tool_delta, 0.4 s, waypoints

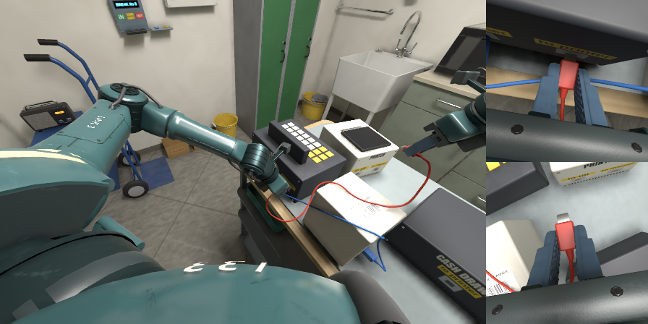R 406 286 328, -10 93 36, 96 -1 29, 17. L 122 483 365, 45 86 24, 49 -1 -87, 17. Base. Head 30 45. Camera 540, 0 71 71, 100 0 0

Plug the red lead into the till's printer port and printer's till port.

R500501501500500500492 L505499503500500500492 B500500500
